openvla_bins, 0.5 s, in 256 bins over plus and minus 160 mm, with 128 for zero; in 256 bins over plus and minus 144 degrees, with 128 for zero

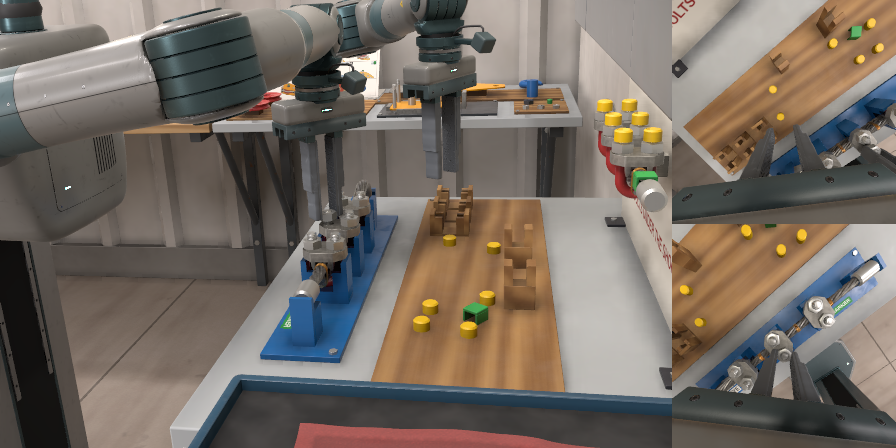R -15 -22 1138, 6 94 32, -87 21 -45, 23. L 167 -89 1198, 7 94 32, -67 28 -69, 35. Camera 447, -6 -94 -33

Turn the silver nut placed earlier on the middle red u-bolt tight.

126 129 126 126 88 114 76 128 128 128 128 128 128 70
